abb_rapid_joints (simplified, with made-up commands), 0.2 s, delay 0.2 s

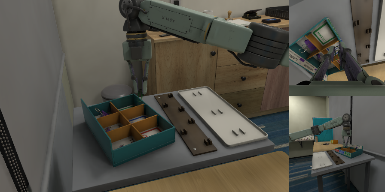R joints -7 107 86 57 84 107 59, 823 -215 114, 3 14 -99, -94 33 2, 13. Torso joints 491. Base. Camera 991 465 441, -23 -86 -46, -96 28 -5
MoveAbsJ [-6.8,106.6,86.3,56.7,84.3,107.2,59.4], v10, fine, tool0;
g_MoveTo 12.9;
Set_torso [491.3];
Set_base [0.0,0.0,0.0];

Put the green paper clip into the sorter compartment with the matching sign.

MoveAbsJ [2.9,102.9,90.1,41.8,89.2,101.7,78.0], v300, fine, tool0;
g_MoveTo 0.0;
Set_base [-0.2,0.1,0.0];
